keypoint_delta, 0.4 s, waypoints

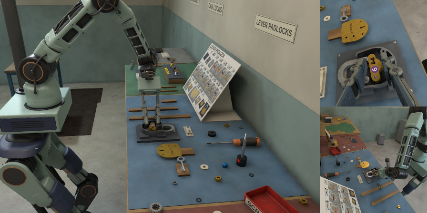R -26 528 993, 10 70 -70, -99 0 -15, 32. Base. Camera 590, 1 43 90, 100 -1 0

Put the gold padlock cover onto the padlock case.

R499489500502501501502501500 B500500500
